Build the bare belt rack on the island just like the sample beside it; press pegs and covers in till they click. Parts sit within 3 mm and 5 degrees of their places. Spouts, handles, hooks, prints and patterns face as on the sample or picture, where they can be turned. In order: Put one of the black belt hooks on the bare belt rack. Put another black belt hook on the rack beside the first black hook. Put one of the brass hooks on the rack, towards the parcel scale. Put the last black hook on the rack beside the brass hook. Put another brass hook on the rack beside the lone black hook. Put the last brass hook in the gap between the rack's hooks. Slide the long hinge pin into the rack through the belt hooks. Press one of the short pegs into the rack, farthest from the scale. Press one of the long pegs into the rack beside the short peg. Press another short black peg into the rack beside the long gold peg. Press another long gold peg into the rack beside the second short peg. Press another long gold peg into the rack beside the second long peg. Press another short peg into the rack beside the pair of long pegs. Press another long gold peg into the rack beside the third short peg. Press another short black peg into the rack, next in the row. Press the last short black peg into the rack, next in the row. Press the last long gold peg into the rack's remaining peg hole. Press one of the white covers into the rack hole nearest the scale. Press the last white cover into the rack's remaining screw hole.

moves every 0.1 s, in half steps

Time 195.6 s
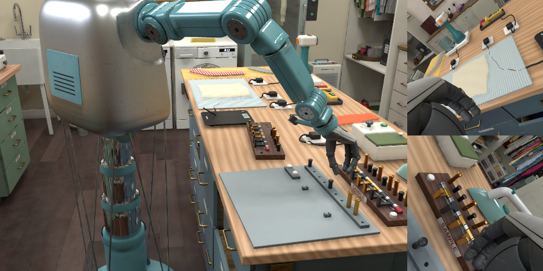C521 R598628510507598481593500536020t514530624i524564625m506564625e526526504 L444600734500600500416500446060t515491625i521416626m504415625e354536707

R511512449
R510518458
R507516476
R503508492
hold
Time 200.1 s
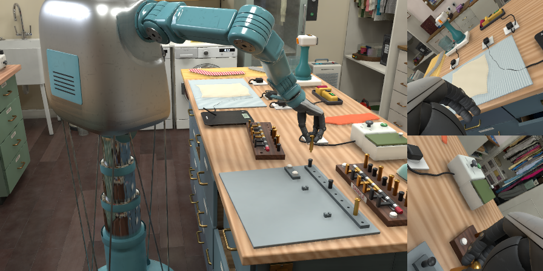C521 R586624560508598481594499533003t516538624i523555625m507556625e531534508 L444600734500600500416500446060t515491625i521416626m504415625e354536707

R475500605501504498500t499506498i500498500m499494497
R477500606t499507498
R477500606
R475500605500502500500
R475500605
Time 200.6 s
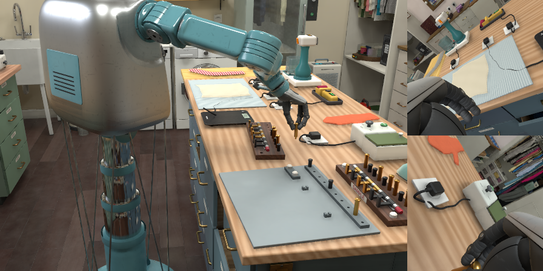C521 R579624588508598481595498531003t516537624i524555625m506556625e538550522 L444600734500600500416500446060t515491625i521416626m504415625e354536707

R477500606501502498500
R477500606501502498500
R475500605500504500500
R475500605
R475504605500502497500e501532599
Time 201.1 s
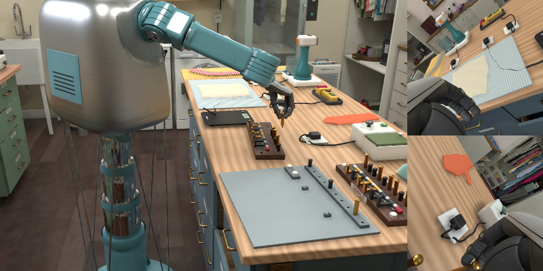C521 R574624614508598481596498528003t516537624i524555625m506556625e541564546 L444600734500600500416500446060t515491625i521416626m504415625e354536707

R474510602
R479524593501502498500
R482542578
R490548549
R495546518t498509497i499497499m500493497
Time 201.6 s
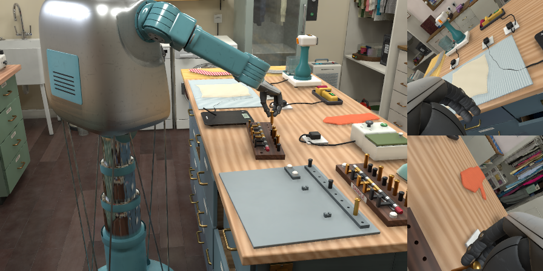C521 R568630638508598481596497527003t516537624i524555625m506556625e537572568 L444600735500600500416500446060t515491625i521416626m504415625e354536707

R499530502t498508498m500494497
Rt498507498i500498499
R500502500
hold
hold
